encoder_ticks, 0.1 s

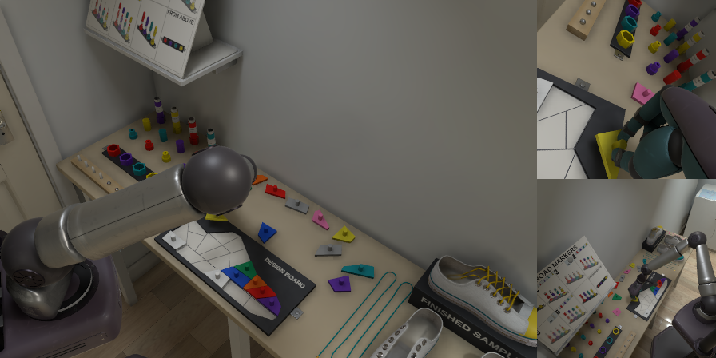R joints 24 62 52 105 -15 30 -81, 430 215 71, 0 0 -100, -21 98 0, 1, tips 15 34 124, 16 56 126, 6 44 67, -10 40 59, -21 40 54. Torso joints 727. Camera 208 -582 955, 31 65 -69, 90 -43 1
2324,2754,2639,3244,1877,2387,1127,1,15,34,124,16,56,126,6,44,67,-10,40,59,-21,40,54,727

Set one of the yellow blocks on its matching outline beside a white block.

2304,2660,2588,3440,1951,2098,1287,0,16,42,122,17,48,124,6,44,64,-10,41,57,-21,41,52,727
